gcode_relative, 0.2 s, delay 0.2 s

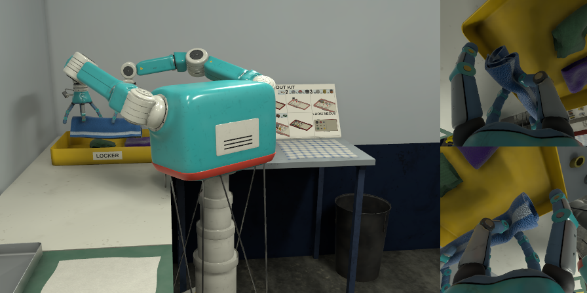R 499 68 176, -1 1 -100, -95 32 1, 4, tips 0 -11 121, 75 0 122, 0 6 118, -76 0 122. L 609 236 180, -1 0 -100, 95 -31 -1, 7, tips 0 11 120, 75 0 122, 0 -9 119, -75 0 122. Base. Camera -1215 968 573, 75 -61 -26, -63 -78 0

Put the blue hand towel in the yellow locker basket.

T1 G91 G1 X-1.1 Y-1.1 Z-25.2 A0.0 B0.0 C0.0 S0.2
T2 G91 G1 X-0.6 Y-0.4 Z-25.0 A0.0 B0.0 C0.0 S0.0
